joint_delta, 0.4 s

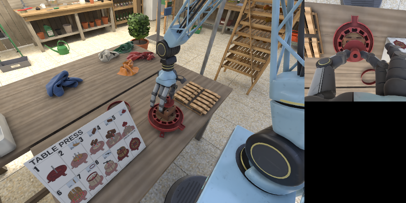R joints 25 23 10 123 -5 43 -99, 525 -134 208, -14 5 -99, 5 100 4, 25, tips 0 -25 176, 30 94 176, 0 22 177, -30 95 176. Torso joints 553. Camera 219 372 744, 46 -55 -70, -76 -65 2

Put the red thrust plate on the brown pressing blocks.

R496527496507492466506485t500510497i500500500m500485494r500500500
